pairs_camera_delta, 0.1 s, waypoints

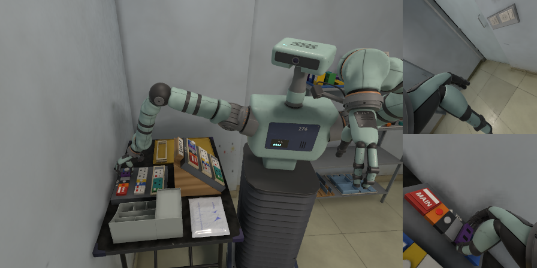R -376 195 1162, -2 88 47, -99 3 -10, 39, tips 12 13 105, 18 65 105, 3 66 105. L 299 66 475, -1 88 47, 12 -47 88, 81, tips 13 10 103, 18 -89 104, 3 -90 105. Base. Camera 783, 1 -88 -47

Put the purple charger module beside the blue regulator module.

R: position x=-1 y=+1 z=+2 grip=-14 thumb thumb_x=+1 thumb_y=+23 thumb_z=-5 index index_x=-1 index_y=-15 index_z=-3 middle middle_x=+0 middle_y=-8 middle_z=-2 | L: position x=+0 y=+1 z=+0 rotation rx=+0.0 ry=+0.1 rz=-0.1 | base forward=+0 left=+0 turn_left=+0.0
